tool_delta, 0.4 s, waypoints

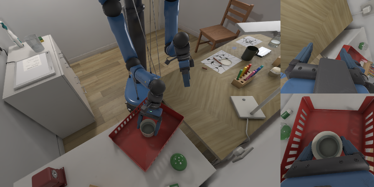R -13 629 275, -26 77 -59, -92 0 40, 84. L 224 542 516, 21 87 -45, -30 -38 -87, 94. Camera 1434, -6 77 63, 100 8 0

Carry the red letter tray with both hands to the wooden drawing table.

R500500500500500500510 L500500500
